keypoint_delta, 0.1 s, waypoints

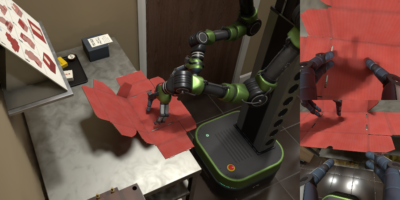R 139 1133 1144, -60 64 -47, -62 0 79, 72, tips 0 -45 146, 12 43 147, -12 44 147. L 12 1123 944, -36 89 -27, -48 7 88, 71, tips 0 45 146, 12 -44 147, -12 -44 146. Base. Camera 2013, 0 74 68, 100 0 0

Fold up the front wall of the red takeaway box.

R520566451503499495497500502t500500500i500500500m500500500 L500517498505503498500503506t500500500i500501500m500500500 B500500500
